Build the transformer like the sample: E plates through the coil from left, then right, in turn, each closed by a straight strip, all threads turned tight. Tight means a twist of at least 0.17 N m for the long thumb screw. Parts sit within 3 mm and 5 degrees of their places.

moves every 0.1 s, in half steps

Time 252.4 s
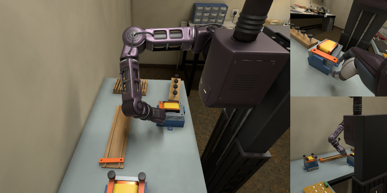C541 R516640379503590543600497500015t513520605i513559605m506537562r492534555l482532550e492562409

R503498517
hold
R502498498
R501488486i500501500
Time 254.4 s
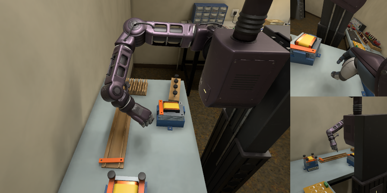C541 R501630363514597521589497454017t513519604i513559605m506537562r492534555l482532550e492558417

R449518447478564516500e504516529
R449518447480562518500e504506523
R450518445482562521500e503504517
R452516444484562521500e502492509
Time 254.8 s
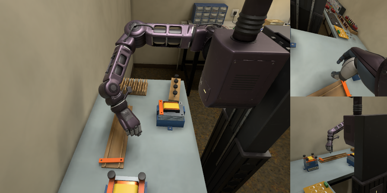C541 R490634352507600503562498421017t513519604i513559605m506537562r492534555l482532550e493560421

R454518444485562524500
R454518444489562524500
R454518444491560525500
R459524447493554523500
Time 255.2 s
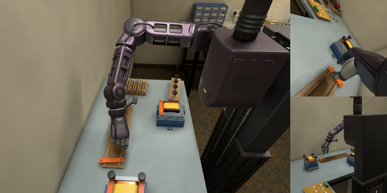C541 R480638342491600495524498403017t513519604i513559605m506537562r492534555l482532550e492556416

R466532457496542520500
R475544473499526514500
R484548487
R493536496500504502500
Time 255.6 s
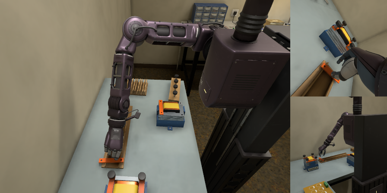C541 R474646336481598497504498400017t513519604i513559605m506537562r492534555l482532550e492553401

hold
hold
hold
hold
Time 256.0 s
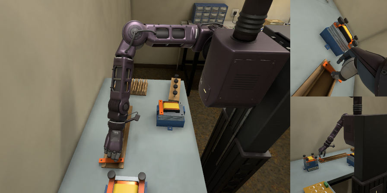C541 R473648336481598497504497400017t513519604i513559605m506537562r492534555l482532550e492555401

hold
hold
R499516496
R495534493500500502500
R493544495
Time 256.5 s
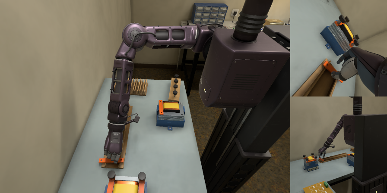C541 R473651335481598496504497400017t513519604i513559605m506537562r492534555l482532550e492558401

R495538497
R498524500
hold
hold
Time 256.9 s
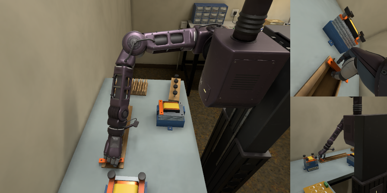C541 R472656335480598496504497400017t513519604i513559605m506537562r492534555l482532550e492564401

Rt500505500i500496500
R500500498
Rt500505500i500496500
Rt500504500i500496500
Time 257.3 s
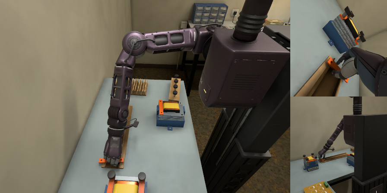C541 R471656335480598496504497400010t513523605i513556605m506537562r492534555l482532550e492564401

R502500498498500500500t500504500i500496500
Rt500504500i500496500
R502498498500500500500t500502499i500498499
Rt501508498i501493498m500500499r500500499l500501499
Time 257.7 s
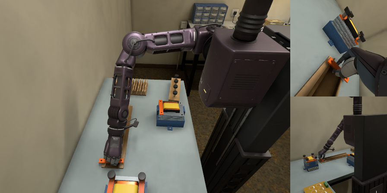C541 R472656335481598496504496400007t513526605i513554605m506537562r492534555l482532550e492564402

Rt501513496i502487496m500500497r500500497l501500498
Rt501514495i502486495l501500498
Rt501515495i502486495m500500497l501500498
Rm500500497r500500498l501500498
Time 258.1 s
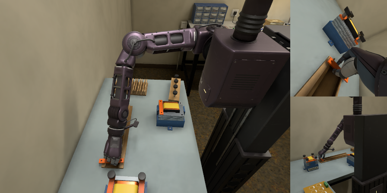C541 R472656335481598496504497400005t513527604i513552605m506537559r492534553l483533548e492564401

Rr500500498
Rm500500497r500500498l500500498
hold
Rm500500498r500500498l500500498
R502496500m500500498r500500498
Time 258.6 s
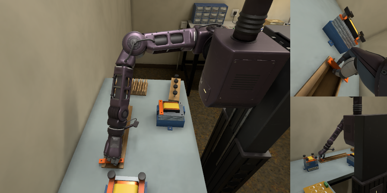C541 R472656335481598496504497400005t513527604i513552605m506537555r492534550l482533545e492564401

R502476500
R502450500
R502424498
R502408498m500501499r500501499l500501499
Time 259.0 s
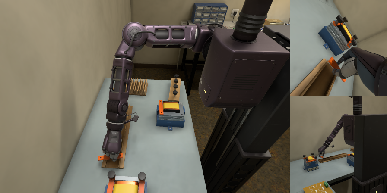C541 R471646335480598496504497400005t513527604i513552605m506537554r492534549l482533544e492556402

R502402498
R502402498
R502412498
R502426498
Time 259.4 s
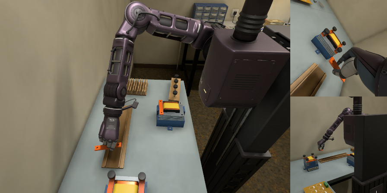C541 R472627335480598496504497400006t513527604i513552605m506538553r492534548l482534543e494541405

R502456498r499501499l500501499
R502482498
hold
hold
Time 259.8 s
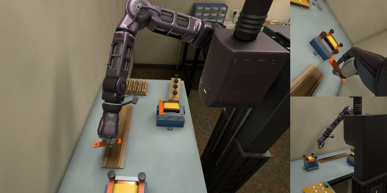C541 R472624335481598496504497400006t513527604i513552605m506538553r491535547l482535543e495537406

B499499499
B494495490
B485487474
B474479456
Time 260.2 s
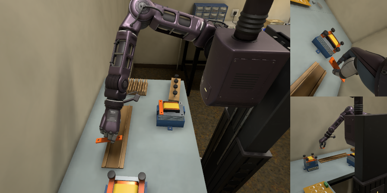C541 R472624339481598497501497400006t513527604i513552605m506538553r491535547l482535543e499537411

B465472442
B461469436
B460469435
B465473442
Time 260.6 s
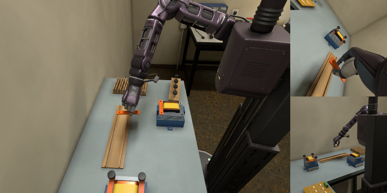C541 R490623375480598500481496402006t513527604i513552605m506538553r491535547l482535543e525537436

B473479454
B484487473
hold
hold
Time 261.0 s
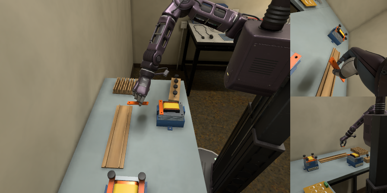C541 R497623385480598502474496403006t513527604i513552605m506538553r491535547l482535543e540538446

hold
hold
hold
hold
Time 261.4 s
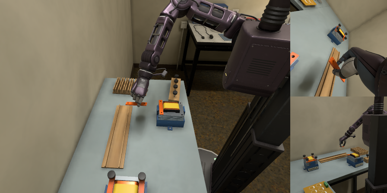C541 R496624385480598502474497403006t513527604i513552605m506538553r491535547l482535543e539538446

hold
hold
R519500506500484502500
R540500516500466504500
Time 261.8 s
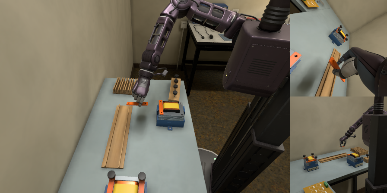C541 R498624386480598501481497402006t513527604i513552605m506538553r491535547l482535543e540538448

R559502530501446506500
R568502535501436508500e530576597
R574502539499432508500e535572585
R576502536499430508500e535564569
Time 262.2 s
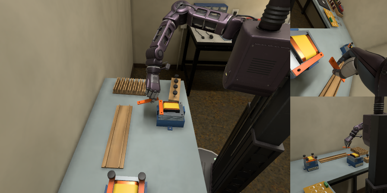C541 R511624393476597491523497403006t513527604i513552605m506538553r491535547l482535543e545551466

R576502534499430506500e534554555
R576504534497428506500e531546545
R576504534496428504500e526534534
R574502535494428505500e521526524
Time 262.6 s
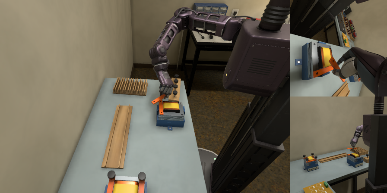C541 R524625399478595479561497421006t513527604i513552605m506538553r491535547l482535543e551560476

R574504535494430505500e520520522
R574502535494430505500e516512516
R574502533494430503500e511512511
R572504533494430501500e509510509
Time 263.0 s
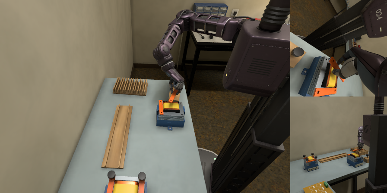C541 R540625407489593466593497463006t513527604i513552605m506538553r491535547l482535543e555564480

R563508528494436501500e502504502
R553518523494446501500e493492493
R531536511498464500500e486504485
R512546501500480500500e486516485
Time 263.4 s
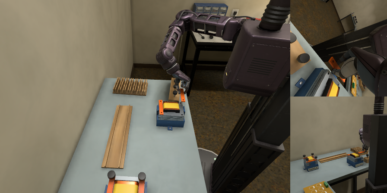C541 R549630411501592461600497495006t513527604i513552605m506538553r491535547l482535543e555564479

R502536496e488520485
hold
R502500498500500500500
R502498498
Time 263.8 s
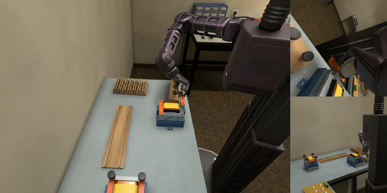C541 R549634410502592461600497497006t513527604i513552605m506538553r491535547l482535543e553566478

hold
hold
hold
hold
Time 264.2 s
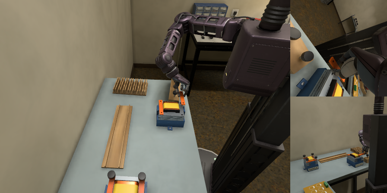C541 R549634410502592461600497497006t513527604i513552605m506538553r491535547l482535543e553566478

R497512492
R493522489500502500500
R493528489
R493526493t502511497i502490497r500501500
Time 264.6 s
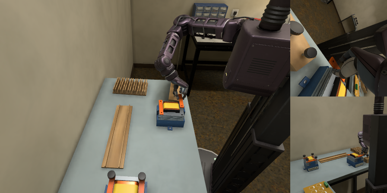C541 R548638409501592461600497496006t513527604i513552605m506538553r491535547l482535543e552569476

R497516494t501504499i501496499
R500508496t500499500i500501500r500499500
Rt499497500i499503500r500499500
Rt499495500i499505500
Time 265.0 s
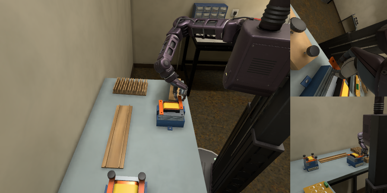C541 R547640409501592460600497496010t513524604i513555605m506538553r491535547l482535542e552571476

Rt500494500i500505500m500499504r500500503l500499501
Rt500496500i500503500m500498506r500499503l500499504
Rm499498506r500499506
Rm499500505l501499505
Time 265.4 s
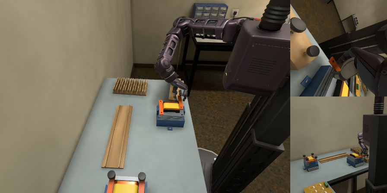C541 R547639409501592460600497496015t513520604i513559605m505536559r491534552l481533546e552571476

Rm500500504r500499503
Rm500500502r500500502
Rm500500501l500500501
R500496498l500500501
R500486498r500500501
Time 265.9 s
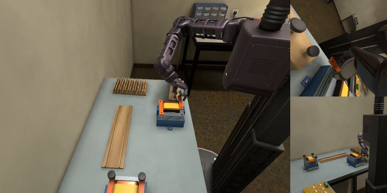C541 R547639409501592460600497496015t513519604i513559605m505536562r492534555l482533549e552571476

R502476502
R510476517e512478517
R518482536e528478533
R525490552e538486540
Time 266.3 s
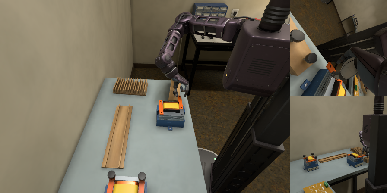C541 R549635414501592460600497496015t512519604i513559605m505536562r492533555l482533550e555567479

R528498553e542490542
R522510542
R515520527
R505524506
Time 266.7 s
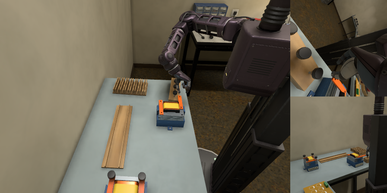C541 R553637421501592460600497496015t512519604i513559605m505536562r492533555l482533550e561567485

R501520486
R498510464
R499504452
R498500456
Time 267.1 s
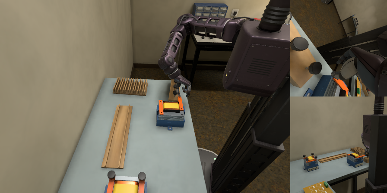C541 R553639416501592461600497496015t513519605i513559605m505536562r492533555l482533550e558570482

R499500468
R499498470e482500482
R499500466e480502478
R499500470e484500484
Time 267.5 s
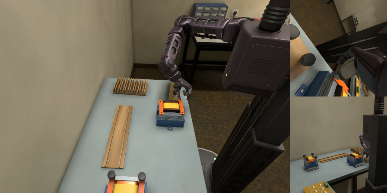C541 R553639409501592461600497496015t513519605i513559605m505536562r492533555l482533550e554570478

R500500480e491502489
R501498490
R502498498
R503488510
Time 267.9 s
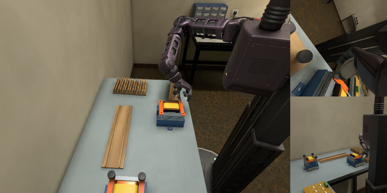C541 R553639408501592460600497496015t513519605i513559605m505536562r492533555l482533550e553570477

R504474524
R509454527
R514442521
R515444509e516464518
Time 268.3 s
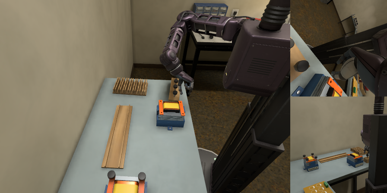C541 R554630413501592460600497496015t513519604i513559605m505536562r492533555l482533550e557566482

R512456501e509468511
R506476497
R502490498
hold
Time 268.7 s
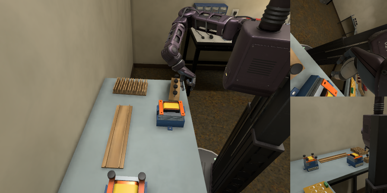C541 R555626413501592461600497496015t513519604i513559605m505536562r492533555l482533550e558561483

R502500498
hold
Rt500499500i500502500m500501501
Rt500493501i501509502m499501510
Rt500482502i502518502m499512530
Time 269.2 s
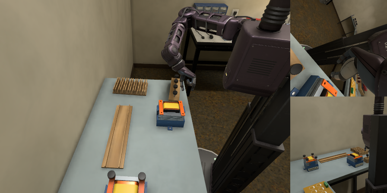C541 R556626413501592460600497496023t513515605i513566607m505536569r492533555l482533550e558561483

Rt500475499i505524499m498531539
Rt500478497i504518497m500548530
Ri505511497m501537513
Rm502523502
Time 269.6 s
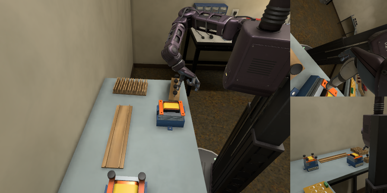C541 R556626413501592460600497496080t513490604i519588604m505582606r492533555l482533550e558561483

Rm501510499
hold
hold
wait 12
B499500500
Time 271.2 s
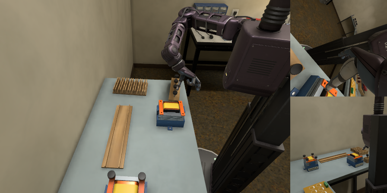C541 R556626413501592460600497496080t513489603i520589604m505590605r492533555l482533550e558561483

B491500500
B477499500
B461498500
B449498499
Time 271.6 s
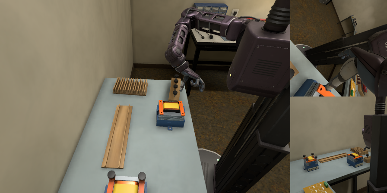C541 R563626411502592460600496496080t513489603i520589604m505590605r492533555l482533550e566561481

B443498499
B444498499
B452498500
B465498499
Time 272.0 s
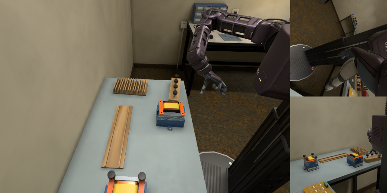C541 R586625403501592461600497496080t513489603i520589604m505590605r492533555l482533550e588561474

B481499500
hold
hold
hold
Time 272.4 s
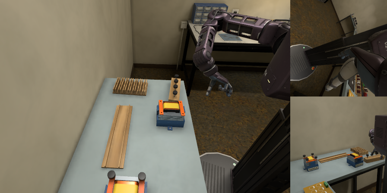C541 R590626402501592461600497496080t513489603i520589604m505590605r492533555l482533550e592561472

hold
hold
hold
hold
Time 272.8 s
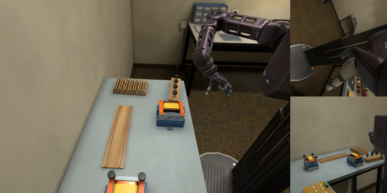C541 R590626402501592460600497496080t513489603i520589604m505590605r492533555l482533550e592561472

hold
hold
hold
R490500503504516500500t500515501i500485501m500489500
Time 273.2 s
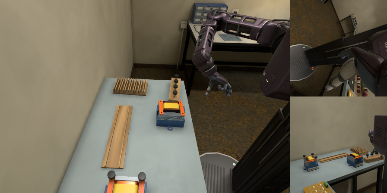C541 R590626402501592460600497496080t513489603i520589604m505590605r492533555l482533550e592561472

R477500510506536499500t500516501i500484501m500487500
R466500520510552499500t500513500i500486500m500488500
R458500522512562499500t500511500i500488500m500488500e533488527
R454502523512566497500t500507500i500494500m500488500
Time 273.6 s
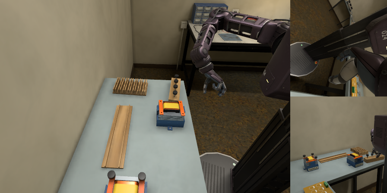C541 R583626406491594467594497465052t513507604i520570605m505574605r492533555l482533550e598560476

R454502521512568495500t500507500i500495500m500495500
R454502523511566493500m500495500
R452500523509566493500t500503500i500498500m500499500
R452500523509566493500t500501500m500497500
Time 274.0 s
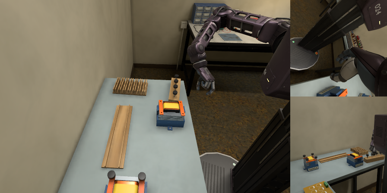C541 R574626411483597481569497427039t513514604i520565605m505566605r492533555l482533550e603559480

R452500521507566493500t500504500i500497500e515474508
R452500521507566491500t500499500i500501500m501500500
R452500521507566489500t500499500i500501500m501500500
R452502523505566487500i500501500m500500501
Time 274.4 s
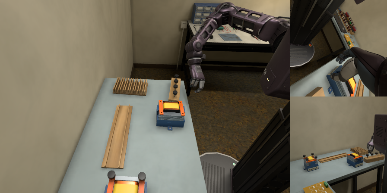C541 R564627417484598494529499404038t513514604i520565605m506565605r492533555l482533550e605555481

R452502525503568488500m499500500e504478500
R450502525501568490500
R450500523501568490500e498486496
R450498523499566488500e500496500
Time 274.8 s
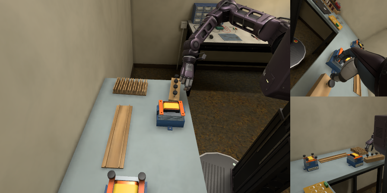C541 R554627422491600501483499401038t513514604i520565605m505565605r492533555l482533550e605552481

R452502523497564488500e500500500
R456508523497560490500e498508500
R462516520497552492500e498512500
R475532513497536494500e494522499
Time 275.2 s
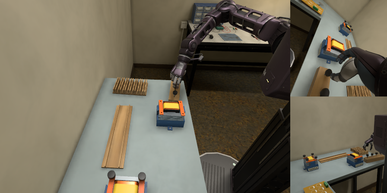C541 R545629427498600501445500416038t513514604i520565605m505565605r492533555l482533550e604553481

R488546503498520496500e494532499
R496532498
R500514498
R502500498
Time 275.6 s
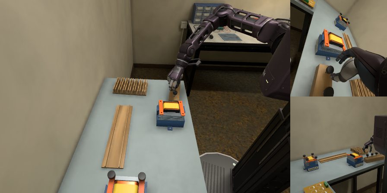C541 R544635428500600500438500422038t513514604i520565605m505565605r492533555l482533550e603558480

hold
hold
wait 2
R504516496
R508532495502500500500e498524500
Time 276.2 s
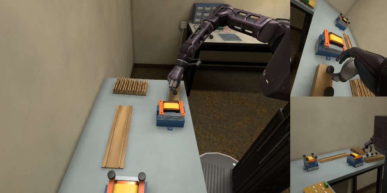C541 R544636428500600500438500421038t513514604i520565605m505565605r492533555l482533550e603558480

R508542497
R504536498
R502522498
hold
